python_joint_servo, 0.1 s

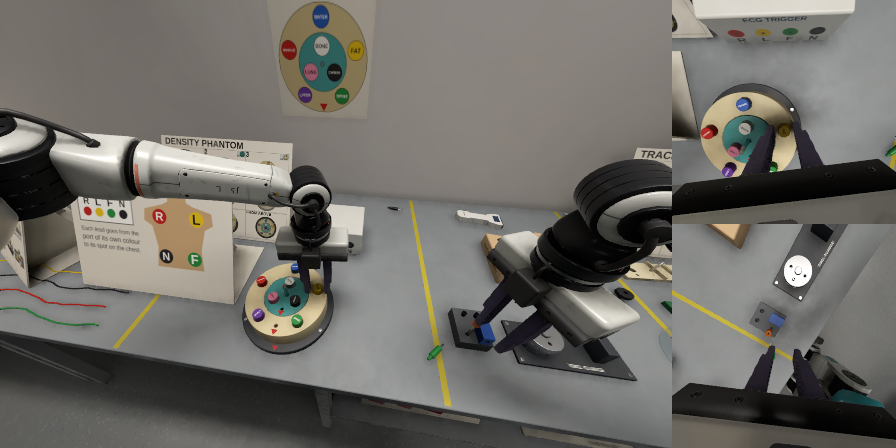R joints 112 69 -105 136 -81 88 -39, 314 -260 139, 0 0 -100, -97 -24 0, 33. L joints 102 17 -111 94 -79 72 -108, 446 42 67, 0 0 -100, -3 -100 0, 33. Torso joints 396. Base. Head 0 41. Camera 154 0 513, 75 0 -66, 0 -100 0
right.servo_j([1.955, 1.208, -1.840, 2.367, -1.410, 1.538, -0.676])
right.gripper.move(0.033)
left.servo_j([1.782, 0.289, -1.945, 1.648, -1.385, 1.249, -1.877])
left.gripper.move(0.033)
torso.move(0.396)
base.move(0.000, 0.000, 0.000)
head.move(0.000, 0.720)

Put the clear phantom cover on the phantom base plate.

right.servo_j([1.949, 1.263, -1.840, 2.333, -1.424, 1.558, -0.760])
right.gripper.move(0.054)
left.servo_j([1.814, 0.299, -1.920, 1.656, -1.357, 1.283, -1.883])
head.move(-0.002, 0.721)
